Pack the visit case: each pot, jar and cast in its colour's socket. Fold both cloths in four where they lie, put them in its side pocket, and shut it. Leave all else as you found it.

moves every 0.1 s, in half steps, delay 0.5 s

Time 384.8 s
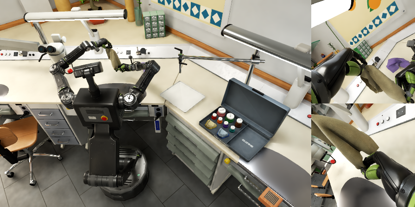C545 R394777634408524470475521595000t517553619i524557626m506543618r490543556l478542551e481728567 L390729648538583541444556439000t517448620i523441626m504458619r490457556l478458551e296732579

hold
hold
hold
hold
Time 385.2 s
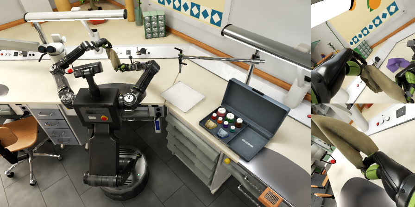C545 R394777634408524470475521595000t517553619i524557626m506543618r490543556l478542551e481728567 L390729648538583541444556439000t517448620i523441626m504458619r490457556l478458551e296732579

hold
hold
hold
hold
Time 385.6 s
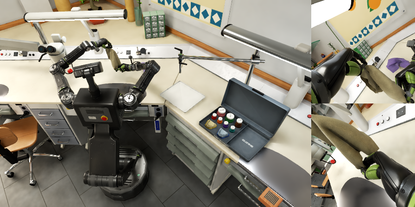C545 R394777634408524470475521595000t517553619i524557626m506543618r490543556l478542551e481728567 L390729648538583541444556439000t517448620i523441626m504458619r490457556l478458551e296732579

hold
hold
hold
hold
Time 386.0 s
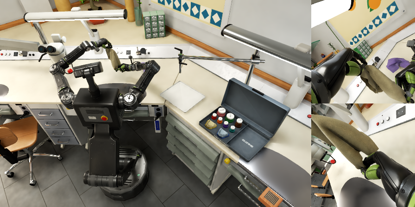C545 R394777634408524470475521595000t517553619i524557626m506543618r490543556l478542551e481728567 L390729648538583541444556439000t517448620i523441626m504458619r490457556l478458551e296732579

hold
hold
hold
hold
hold
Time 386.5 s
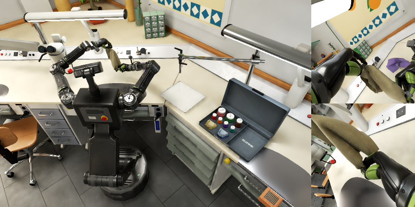C545 R394777634408524470475521595000t517553619i524557626m506543618r490543556l478542551e481728567 L390729648538583541444556439000t517448620i523441626m504458619r490457556l478458551e296732579

hold
L494506500499500501500
L486516501497496503500
L475530504496492504500
L468538506493490505500
L465542506493490505500
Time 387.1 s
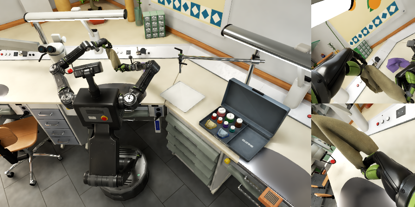C545 R394777634408524470475521595000t517553619i524557626m506543618r490543556l478542551e481728567 L390729648538583541444556439000t517448620i523441626m504458619r490457556l478458551e296732579

L465542506493488505500
L466544508493488507500
L466544508492488506500
L466544505490490502500
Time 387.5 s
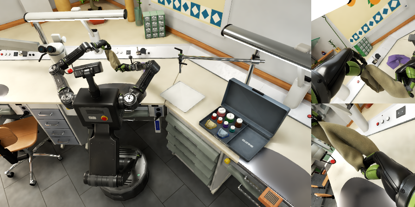C545 R394777634408524470475521595000t517553619i524557626m506543618r490543556l478542551e481728567 L385736649534585540445552435000t517448620i523441626m504458619r490457556l478458551e293734578

L465544503487492499500e484510491
L463544502484494494500
L464544498479494487500
L464546498478496486500
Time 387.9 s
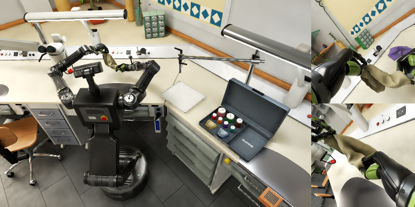C545 R394777634408524470475521595000t517553619i524557626m506543618r490543556l478542551e481728567 L377746651527589538450546427000t517448620i523441626m504458619r490457556l478458551e289737576

L463544499478496486500
L465546501478496486500
L466546499478496486500
L466546496478496486500
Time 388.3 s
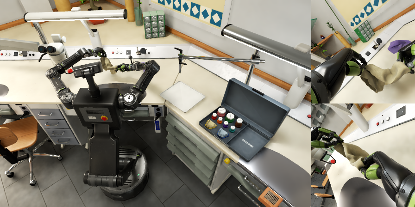C545 R394777634408524470475521595000t517553619i524557626m506543618r490543556l478542551e481728567 L369756652530591528456539419000t517448620i523441626m504458619r490457556l478458551e285740573

L464544498479496487500
L474534499484496488500
L484520499490498493500t503480488
L494508497t501488493i498517494m501499501r500501502l500501501
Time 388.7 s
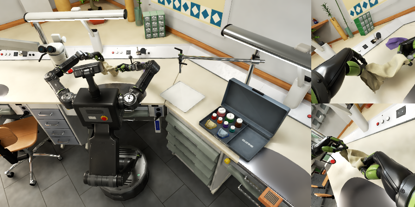C545 R394777634408524470475521595000t517553619i524557626m506543618r490543556l478542551e481728567 L362766652539591514462529412000t517448620i523441626m504458619r490457556l478458551e281746571

L500500497499500499500t499505501i500506497m501489504r500501504l500501503
Lt498518504i500499499m502483506r501503507l501502506
R501498499 Lt496520505i499498499m502481506r500502507
Lt495523505m502481506r500501505
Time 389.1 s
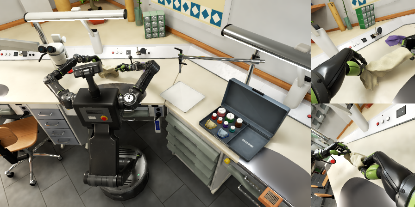C545 R394777634408524470475521595000t517553619i524557626m506543618r490543556l478542551e481728567 L356774651546589504466521408000t517448620i523441626m504458619r490457556l478458551e278750569

Lt497512502m501491502l500500502
Lt500502500m500499500r500500502l500500502
Lt500503500i500494500m499497500
hold
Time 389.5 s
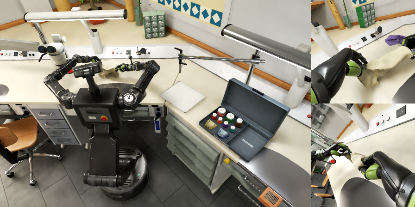C545 R394776634408524470475521595000t517553619i524557626m506543618r490543556l478542551e481728567 L356774651547588503466521408002t517460623i524440625m506444624r490460563l479460556e278751568

Lt500503500
hold
Lt500505500i500496500m500496500
Lt500507500i500494500m500494500
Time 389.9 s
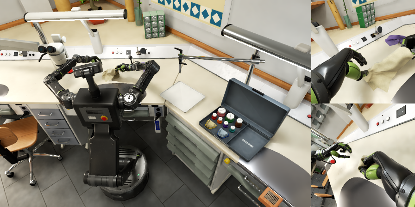C545 R394777634408524470475521595000t517553619i524557626m506543618r490543556l478542551e481728567 L356774651547588503466521408018t515470625i524438625m507436626r490460566l478461559e278751568

hold
hold
hold
hold
hold
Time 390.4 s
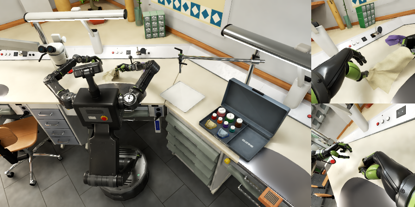C545 R394777634408524470475521595000t517553619i524557626m506543618r490543556l478542551e481728567 L356774651547588503466521408029t515475625i524431625m506431626r490460566l478461559e278751568

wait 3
L503498497
hold
hold
L503498497
hold
hold
R500494500
R496490504504504498500
R492482512508508494500
R488474519512510489500
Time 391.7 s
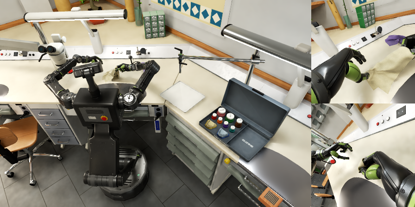C545 R394777634408524470475521595000t517553619i524557626m506543618r490543556l478542551e481728567 L356774651547588503466521408037t514480625i524427625m506427626r490460566l478461559e278751569

R486464525518514486500
R485454529524518482500e483462495
R485444529528520474500e475448491
R489436528534522468500e471436485
R496432523535522464500e470434479
